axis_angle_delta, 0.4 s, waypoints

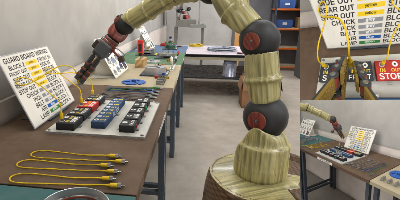R 547 -539 1053, 62 -15 -77, -34 -94 -10, 12. Base. Camera 573 812 1322, -22 -94 -27, -97 22 1

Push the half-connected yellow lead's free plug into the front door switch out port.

position: 1.2 -4.5 -5.1; rotation: -0.66 -0.74 -0.15 12.5; gripper: 0.0
base: 0.0 0.0 0.0
